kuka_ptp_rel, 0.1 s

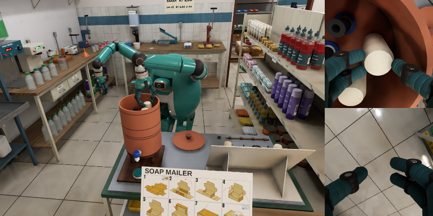R joints 78 116 -79 120 104 -74 -69, 307 -474 980, 0 0 -100, 2 100 0, 28, tips 0 -23 145, 12 22 146, -12 22 147. L joints 114 54 -78 69 -69 109 -163, 513 195 1163, -11 3 -99, -89 44 11, 32, tips 0 24 144, 12 -25 146, -12 -23 146. Torso joints 478. Base. Camera 1266 884 1666, -70 -54 -47, -60 80 -4

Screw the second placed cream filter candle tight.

R: GRIP(28.2)
L: GRIP(17.0)
